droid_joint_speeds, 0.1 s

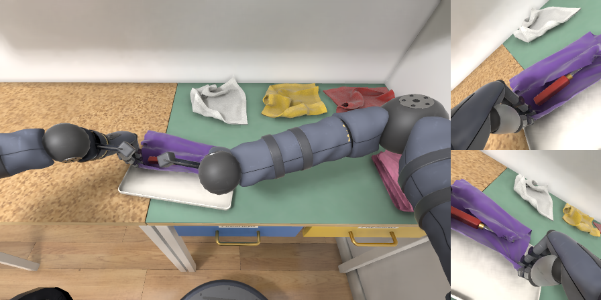R joints 83 10 -104 116 -140 89 -61, 428 65 842, 1 13 -99, 100 -8 0, 0, tips 14 40 125, 21 50 126, 4 48 126, -13 47 122, -28 49 109. L joints 85 77 -107 127 44 -50 64, 456 289 838, -3 -5 -100, -100 8 3, 0, tips 15 -42 125, 24 -49 125, 5 -47 125, -12 -47 122, -28 -49 109. Torso joints 641. Base. Head 5 52. Camera 125 7 1346, 61 5 -79, 9 -100 0

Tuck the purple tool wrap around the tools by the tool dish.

[-0.03, -0.04, -0.02, 0.09, -0.02, 0.10, 0.10, 1.00, 0.000, 0.000, 0.000, 0.000, 0.000, 0.000, 0.000, 0.000, 0.000, 0.000, 0.000, 0.000, 0.000, 0.000, 0.000, -0.11, 0.24, -0.01, 0.21, -0.20, 0.18, 0.13, 1.00, 0.000, 0.000, 0.000, 0.000, 0.000, 0.000, 0.000, 0.000, 0.000, 0.000, 0.000, 0.000, 0.000, 0.000, 0.000, 0.000, 0.000, 0.000, 0.00, 0.00, 0.00]
